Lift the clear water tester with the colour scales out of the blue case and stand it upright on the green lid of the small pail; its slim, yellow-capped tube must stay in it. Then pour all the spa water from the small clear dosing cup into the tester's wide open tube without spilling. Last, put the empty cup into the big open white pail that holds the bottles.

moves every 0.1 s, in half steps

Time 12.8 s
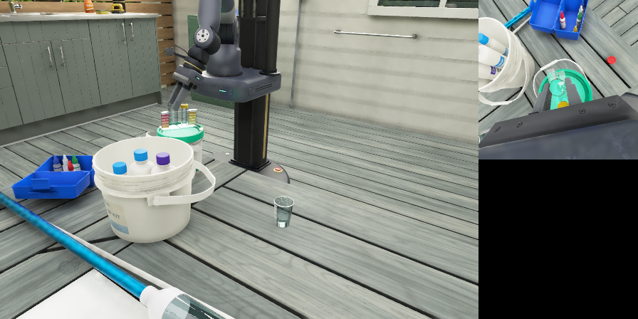C525 R446577505452583471448500585029e478451555

R498510500
R500510500
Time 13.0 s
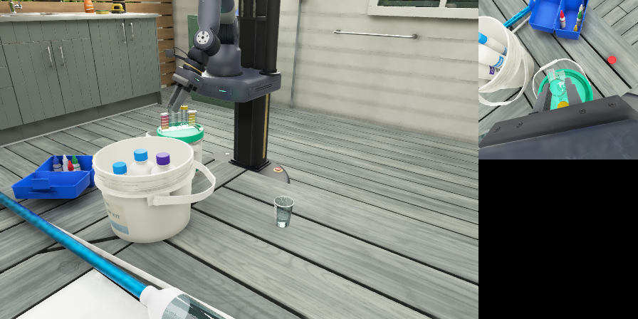C525 R446578505452583471448500585029e478451554

R500510502
R500508502
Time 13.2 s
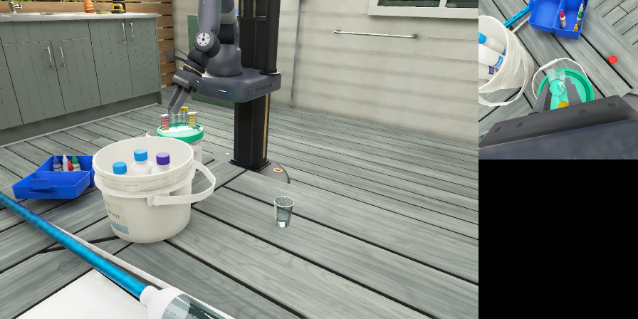C525 R446579505452582470448500585029e478452553

R500498502
hold
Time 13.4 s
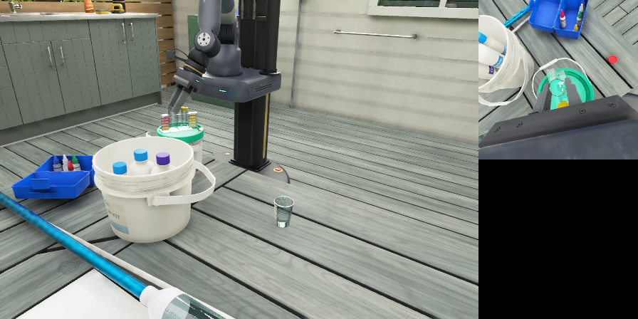C525 R446579505452583470448500585029e478452553

hold
hold
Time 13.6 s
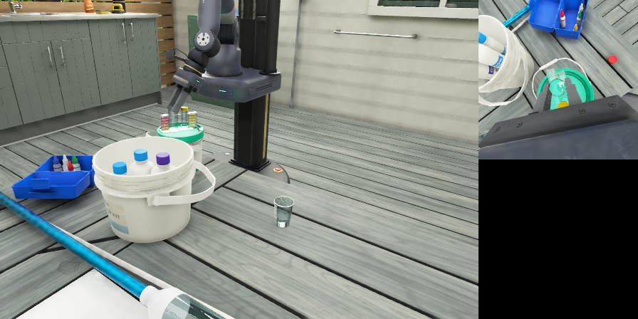C525 R446579505452583471448500585029e478452553

hold
hold
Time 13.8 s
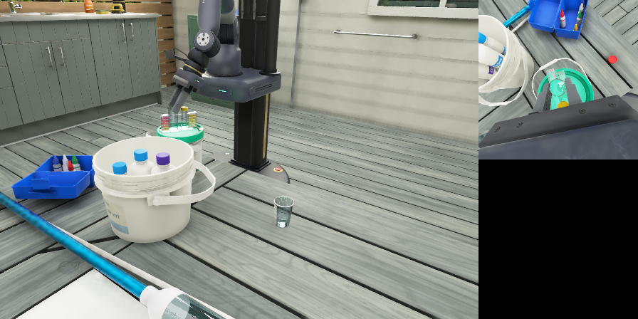C525 R446579505452583471448500585029e478452553

R498500502500500500531
hold
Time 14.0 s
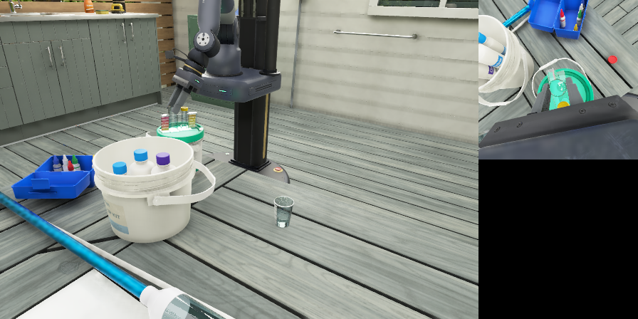C525 R446579505452583471448500585037e478452553

hold
R500498502
